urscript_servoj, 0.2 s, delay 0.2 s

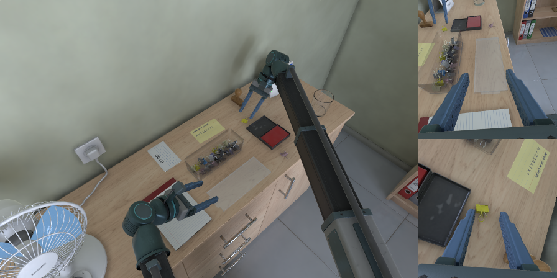R joints 34 235 235 28 -105 38, 781 -536 40, 4 52 -85, 93 30 23, 40. L joints -13 57 80 58 -79 97, 576 -152 121, 0 -86 -52, -100 0 0, 60. Torso joints 556. Camera 275 67 858, 48 -38 -79, -64 -77 -2
servoj([0.5973, 0.235, 0.235, 0.4904, -1.8292, 0.6668]) # right
rq_move(128) # right
servoj([-0.2206, 0.057, 0.080, 1.0178, -1.3779, 1.6849]) # left
rq_move(64) # left
set_torso([0.556])

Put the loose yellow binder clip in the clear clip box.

servoj([0.5284, 0.232, 0.232, 0.2726, -1.8140, 0.7008]) # right
